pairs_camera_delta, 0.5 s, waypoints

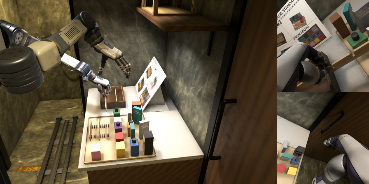R -101 -79 846, -1 88 47, 100 5 -6, 96, tips 15 -12 123, 21 106 124, 4 106 125, -13 107 122, -28 104 102. L -218 21 1336, 9 87 48, -98 15 -8, 0, tips 15 -39 124, 24 -54 126, 6 -54 126, -10 -41 59, -22 -40 54. Base. Camera 772, 1 -88 -47

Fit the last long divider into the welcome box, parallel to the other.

R: position x=+0 y=+0 z=+0 | L: position x=-8 y=-85 z=+150 rotation rx=-0.2 ry=-1.0 rz=+1.3 grip=-1 thumb thumb_x=+0 thumb_y=-5 thumb_z=-1 index index_x=-1 index_y=+3 index_z=-1 middle middle_x=+0 middle_y=+2 middle_z=-1 ring ring_x=+0 ring_y=+0 ring_z=+1 little little_x=+0 little_y=+0 little_z=+0
